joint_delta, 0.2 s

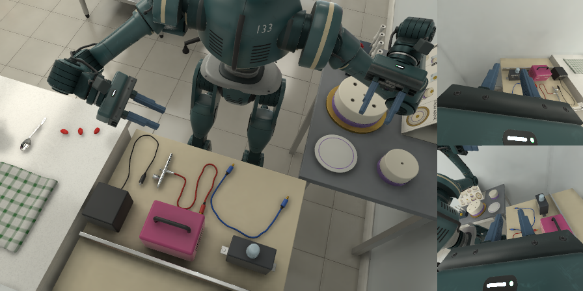R joints 58 41 -23 101 -63 87 -28, 440 -123 411, -4 91 -41, 99 -1 -13, 33. L joints 12 62 58 141 -89 95 18, 329 349 473, 90 -22 -37, -27 -96 -8, 44. Torso joints 477. Base. Camera 827 100 1071, -47 -9 -88, -26 96 4

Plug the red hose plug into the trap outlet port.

R475562467555430475598497 L479487391463461437575484 B500500500
